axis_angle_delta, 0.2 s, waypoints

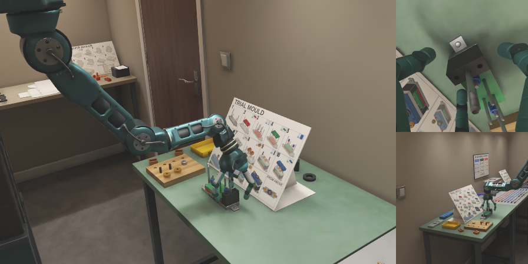R 560 -44 55, -5 2 -100, -54 84 4, 90, tips 0 -49 152, 53 31 153, -42 24 152. Base. Camera -3 -961 746, 40 83 -39, 88 -46 -7

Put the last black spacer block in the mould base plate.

position: 0.0 -0.7 1.5; rotation: 0.00 0.00 -1.00 0.5; gripper: 9.4; thumb: 0.0 -0.5 0.0; index: 0.1 0.1 0.0; middle: -0.5 0.3 0.0
base: 0.0 0.0 0.0
